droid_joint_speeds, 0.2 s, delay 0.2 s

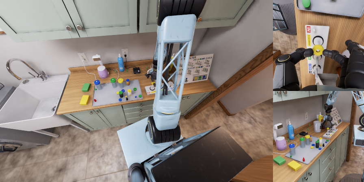R joints 17 23 -14 128 10 30 -27, 491 -238 1020, 0 0 -100, 98 -19 0, 27, tips 0 -27 158, 30 94 176, 0 23 161, -30 94 176. Torso joints 591. Camera 6 174 1732, 53 -24 -81, -41 -91 0

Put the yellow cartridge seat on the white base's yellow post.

[0.03, 0.06, 0.03, 0.01, 0.03, -0.08, -0.03, 0.92, 0.000, 0.000, 0.000, 0.000, 0.000, 0.000, 0.000, 0.000, 0.000, 0.000, 0.000, 0.000, 0.000]
